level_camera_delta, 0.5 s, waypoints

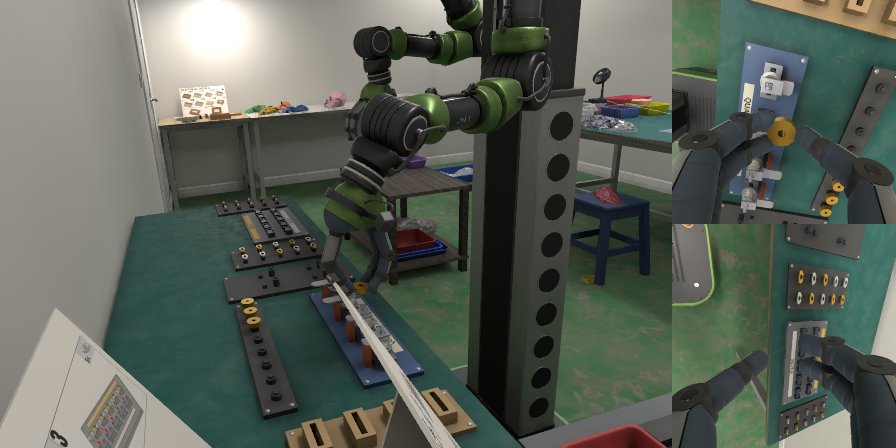R 52 201 1296, -42 88 -22, -78 -48 -40, 26, tips 0 -22 145, 12 21 147, -12 21 147. L 15 319 681, 1 100 1, -91 1 -42, 16, tips 0 17 145, 12 -16 147, -12 -16 146. Base. Camera 450, -2 31 95, 100 6 0

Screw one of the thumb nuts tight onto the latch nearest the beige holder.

R500500500500500500499i500500500m500500500 L530547488500485500485t500493498i500508497m500506498 B500500500
